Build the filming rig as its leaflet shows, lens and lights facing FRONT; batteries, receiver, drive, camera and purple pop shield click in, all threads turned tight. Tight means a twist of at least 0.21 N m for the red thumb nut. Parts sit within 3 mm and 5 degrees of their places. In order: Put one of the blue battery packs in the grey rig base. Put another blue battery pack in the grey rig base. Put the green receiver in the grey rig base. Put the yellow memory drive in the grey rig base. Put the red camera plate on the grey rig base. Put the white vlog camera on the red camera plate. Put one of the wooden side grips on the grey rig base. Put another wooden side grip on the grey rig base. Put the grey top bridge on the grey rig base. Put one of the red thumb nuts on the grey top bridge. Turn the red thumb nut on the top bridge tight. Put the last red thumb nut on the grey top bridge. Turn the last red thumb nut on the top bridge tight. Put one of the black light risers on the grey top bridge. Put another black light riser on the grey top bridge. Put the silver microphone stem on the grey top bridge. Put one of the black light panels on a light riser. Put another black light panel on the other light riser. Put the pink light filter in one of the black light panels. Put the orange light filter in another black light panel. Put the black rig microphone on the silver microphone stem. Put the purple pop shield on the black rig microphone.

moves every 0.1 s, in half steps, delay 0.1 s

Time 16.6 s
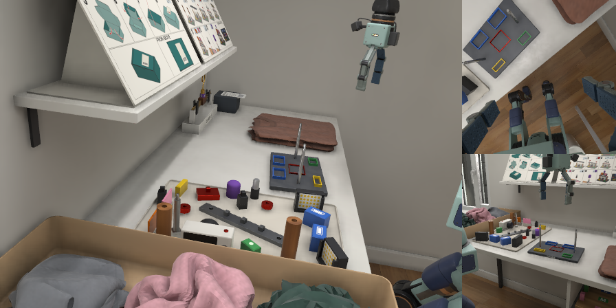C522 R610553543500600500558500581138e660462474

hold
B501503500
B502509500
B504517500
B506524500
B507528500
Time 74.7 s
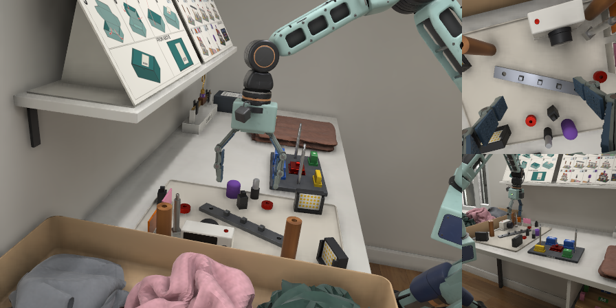C522 R517595452500599489401501513117e595486472

R436498419
R439506427
R453518444500502500500
R473530468
R488526488
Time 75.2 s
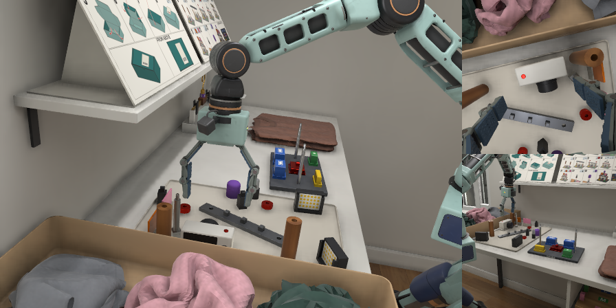C522 R501596431500600490401501515117e581497460

R496514498
hold
hold
hold
R498508499499502502500
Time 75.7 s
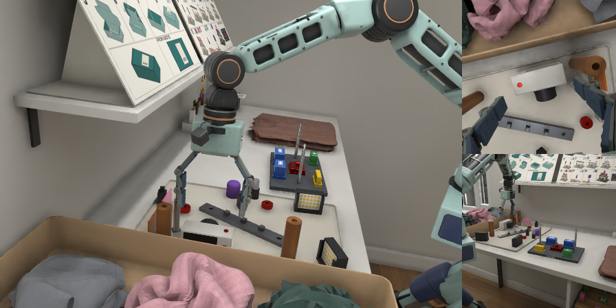C522 R499599430499600490401500515117e579500459

R498516499
R498528499
R499536497
R499542497
R499540497
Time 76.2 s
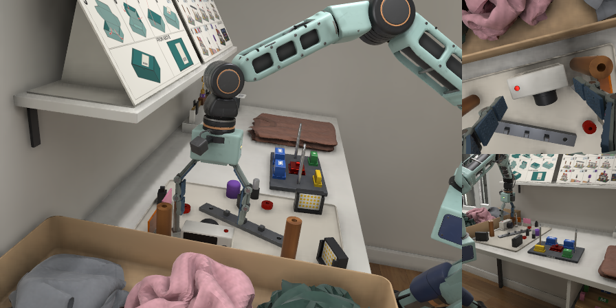C522 R499605430498599490401500516117e578502459

R501538498
R499532497
R501520498
R500506500
hold
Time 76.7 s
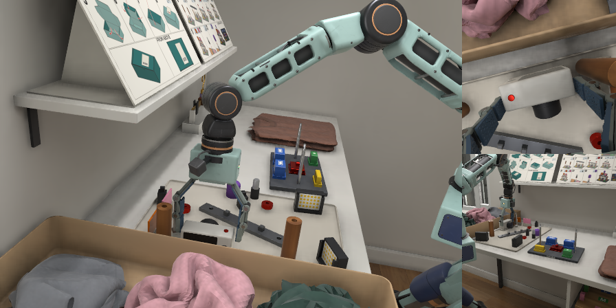C522 R499614429498599490401500516117e575506459

hold
R500500500500500500479
hold
hold
hold
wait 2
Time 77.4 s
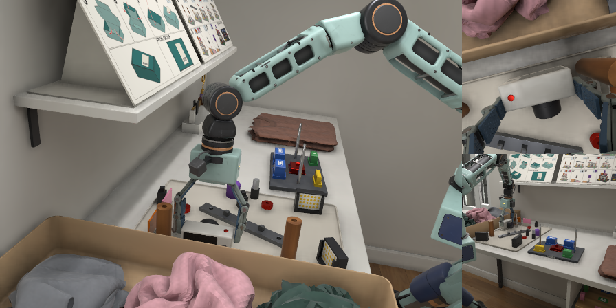C522 R499614429498599490401500516108e576506459

hold
hold
R500496500
R500476500
R500454500
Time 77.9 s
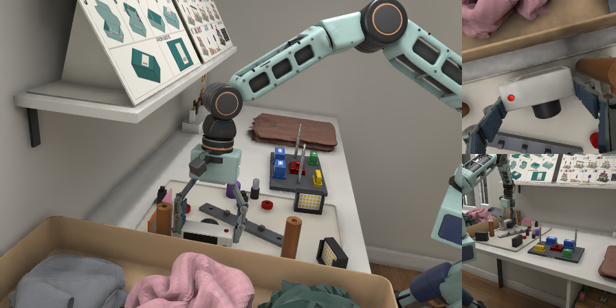C522 R499614429498599490401500516107e576506459

R503442503
R511442509498504499500
R530454526498512499500
R549466548500520500500
R561478564500526500500
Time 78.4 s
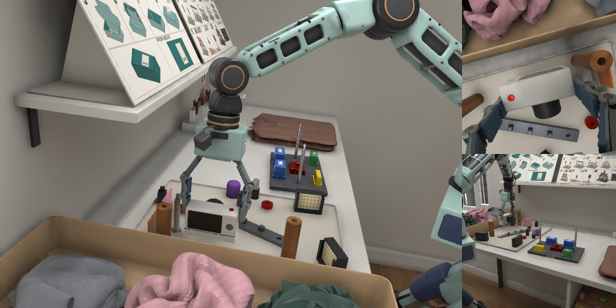C522 R502601432498599490402500520107e582497461

R567484576500528500500
R564486583499530497500
R556488586499532497500
R550490590501534498500
R548490594501534498500
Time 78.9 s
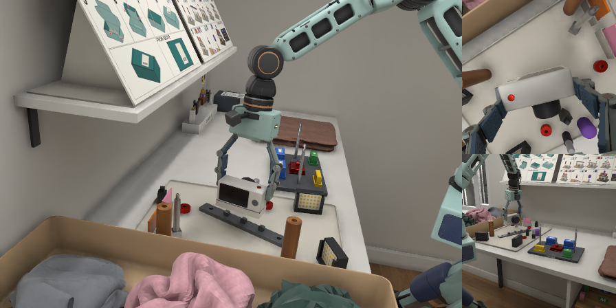C522 R519597453494599490411500546107e597483469

R542490593500534500500
R539492599500534500500
R536492597500534500500
R536492595501534498500
R536490597501534498500
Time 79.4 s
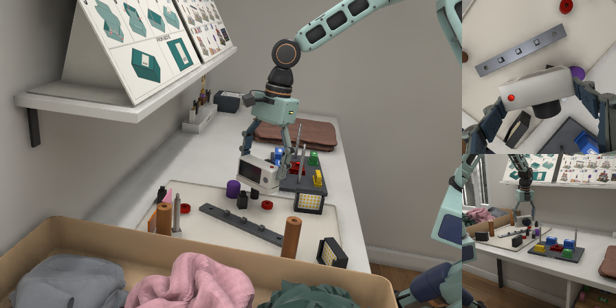C522 R530595479491599492431500573107e609477475

R536490597500534500500
R536492597502534501500
R536492597502534501500
R536492597500534500500
R540492597500534500500
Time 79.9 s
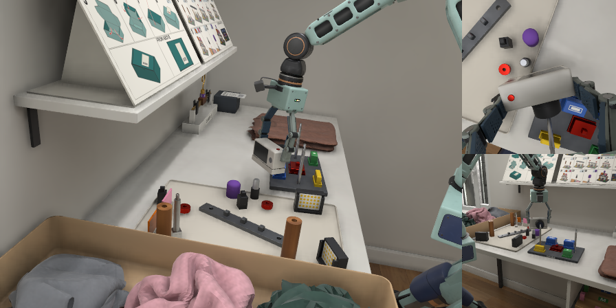C522 R540593506489599496459500591107e615475481

R544494594503536499500
R550494590503536499500
R560498581500536500500
R571504571500536500500
R574516546501530498500
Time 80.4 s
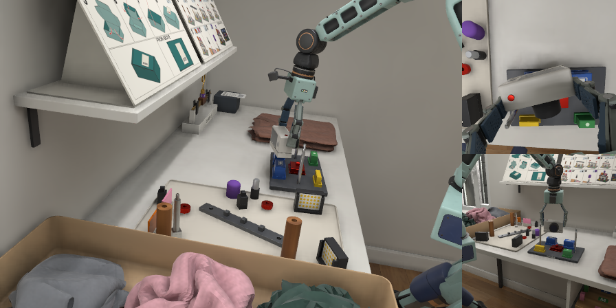C522 R554592531489599499492500600107e620476486

R571528523501522498500
R549538509500514500500
R525538502500506500500
R509524500501502498500
hold
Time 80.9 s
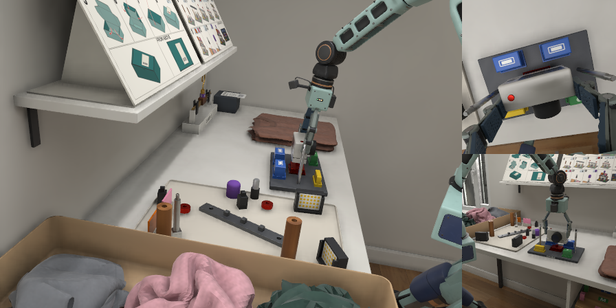C522 R569601538489599501511500599107e624476489

hold
hold
hold
R501502498
R501508498
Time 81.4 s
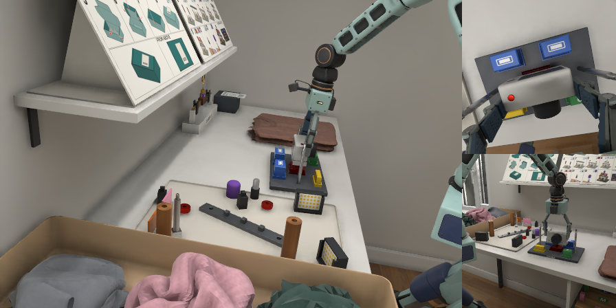C522 R569602538490599502511499599107e623476489

R501510498
R500510500
R500508500
R500508500
R500508500
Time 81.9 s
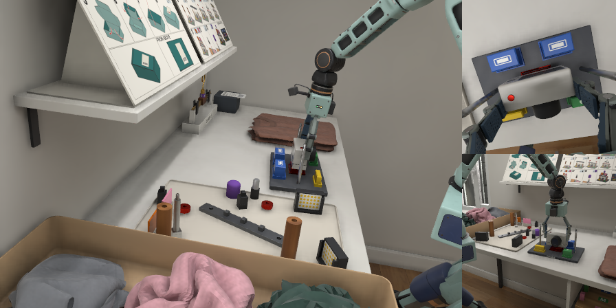C522 R569605538490599502511499599107e623477490

R500510500
R500510500
R500508500
R500508500
R500512500500502500500
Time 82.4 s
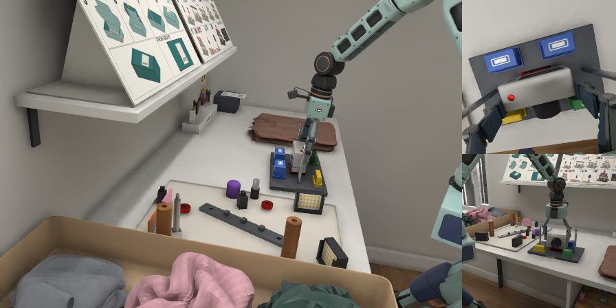C522 R569607538489599502511499599107e622478491

R500518500
R498522499
R498528499
R498532499500500500500
R498538499
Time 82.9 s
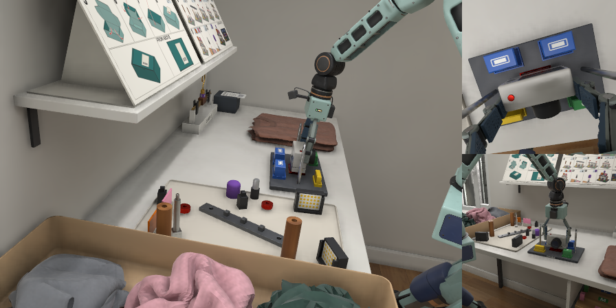C522 R569607538489599502512499599107e621478492

R497502503
R497500501
hold
hold
hold
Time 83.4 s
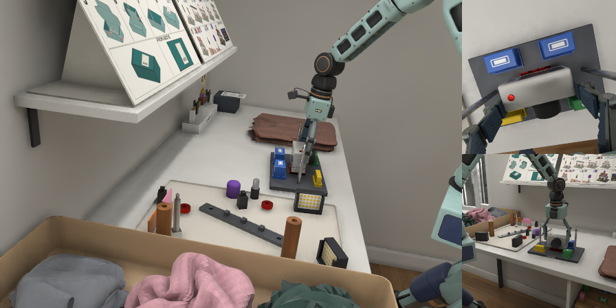C522 R569608538489599502512499599107e622478491

hold
R501500498
hold
hold
R500502500500500500510
hold
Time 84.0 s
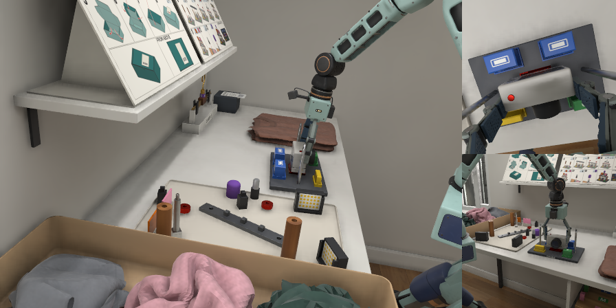C522 R569608538489599502512499599107e622478491

hold
hold
R501488498
R500464500
R499436497
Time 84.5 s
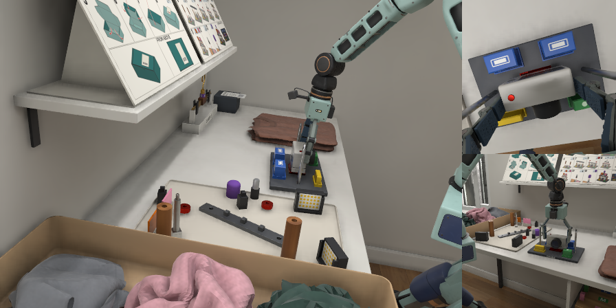C522 R569606538489599502512499599117e623477490

R497412492
R494410480
R488430458499500497500
R482458433
R476480411499500497500
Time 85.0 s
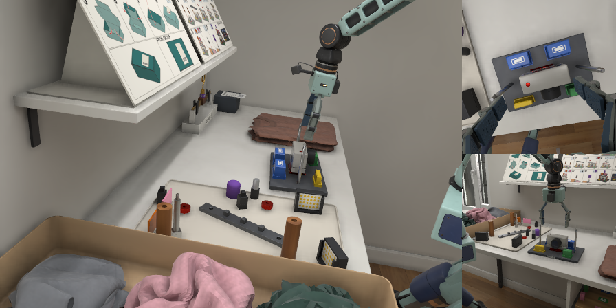C522 R567585531489599502512499599117e629469477

R473494398499500497500
R474502396500500496500
R476506397
R478506398497498497500
R476508397
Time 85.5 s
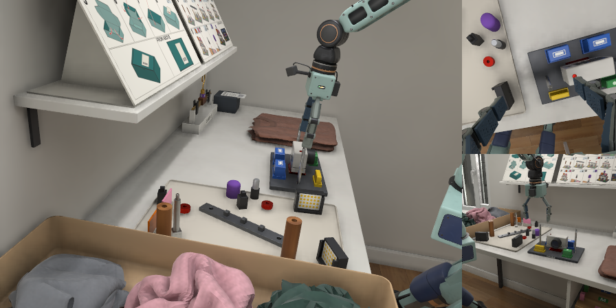C522 R561584506492600503512498599117e629466467

R475508399499498497500
R477508395499498497500
R477508395497500497500
R476508397497500497500
R476508397499498497500
